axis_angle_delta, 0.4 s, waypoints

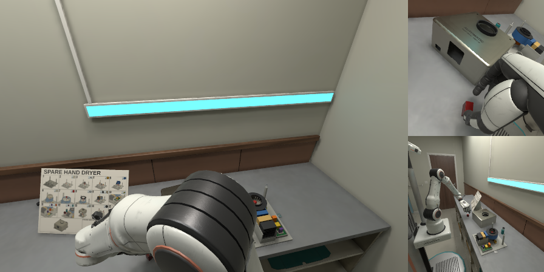R 466 257 76, 16 10 -98, 42 -91 -2, 22, tips 21 37 177, 21 98 178, 9 61 105, -14 57 94, -30 55 84. Base. Camera 29 136 776, 86 -21 -47, -24 -97 0

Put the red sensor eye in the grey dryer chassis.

position: 0.2 0.2 0.0; rotation: 0.03 0.23 -0.97 26.2; gripper: 2.3; thumb: 0.0 -0.1 0.0; index: 0.0 -0.1 0.0; middle: 0.0 0.1 0.0; ring: 0.0 0.0 0.0; little: 0.1 0.0 0.0
base: 0.0 0.0 0.0
